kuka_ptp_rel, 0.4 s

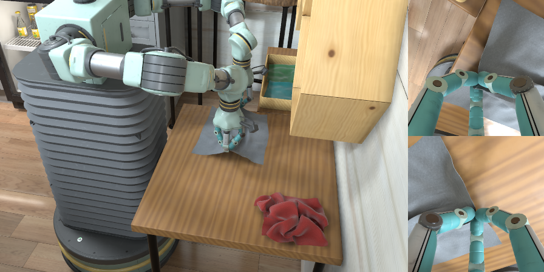R joints 105 26 -123 101 -102 73 18, 495 -138 49, 0 0 -100, -86 -50 0, 0, tips 0 -10 145, 6 4 144, -5 4 144. L joints 90 28 -101 100 -120 94 14, 496 113 49, 0 0 -100, 87 -50 1, 1, tips 0 9 144, 6 0 143, -9 -4 144. Torso joints 261. Base. Camera 621 -1096 846, -16 77 -62, 98 21 0

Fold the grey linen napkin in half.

R: PTP_REL {A1 5.61, A2 2.49, A3 0.17, A4 3.04, A5 2.93, A6 2.87, A7 0.72}
L: PTP_REL {A1 4.51, A2 -1.71, A3 1.10, A4 -1.12, A5 3.37, A6 3.11, A7 -4.59}
L: GRIP(0.0)
L: SET_index({index_x -1.4, index_y 0.0, index_z -0.4})
